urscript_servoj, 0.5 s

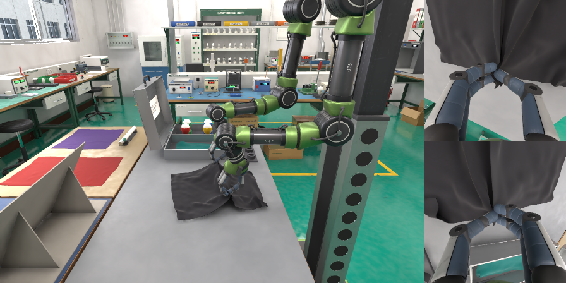R joints -17 1 87 3 -112 5, 440 -102 77, 27 8 -96, 94 21 28, 0, tips 0 -4 141, 12 6 144, -12 7 144. L joints -6 -7 96 11 -112 19, 400 171 79, 26 -1 -97, -94 -21 -25, 0, tips 0 7 142, 12 -6 144, -12 -7 144. Torso joints 793. Base. Camera 450 1000 634, 1 -92 -39, -100 -1 -1
servoj([-0.3040, 0.0142, 1.5235, 0.0556, -1.9466, 0.0851]) # right
rq_move(255) # right
set_thumb([0.000, -0.004, 0.141]) # right
set_index([0.012, 0.006, 0.144]) # right
set_middle([-0.012, 0.007, 0.144]) # right
servoj([-0.0977, -0.1283, 1.6746, 0.2000, -1.9496, 0.3242]) # left
rq_move(255) # left
set_thumb([0.000, 0.007, 0.142]) # left
set_index([0.012, -0.006, 0.144]) # left
set_middle([-0.012, -0.007, 0.144]) # left
set_torso([0.793])
set_base([0.000, 0.000, 0.0000])

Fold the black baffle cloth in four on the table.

servoj([-0.3042, -0.2058, 1.9951, 0.0422, -1.9318, 0.0716]) # right
set_thumb([0.000, 0.012, 0.131]) # right
set_index([0.012, -0.009, 0.136]) # right
set_middle([-0.012, -0.010, 0.136]) # right
servoj([-0.1056, -0.3209, 2.0967, 0.3010, -1.9412, 0.4808]) # left
set_thumb([0.000, -0.012, 0.131]) # left
set_index([0.012, 0.010, 0.136]) # left
set_middle([-0.012, 0.010, 0.136]) # left
set_base([0.000, 0.000, 0.0003])
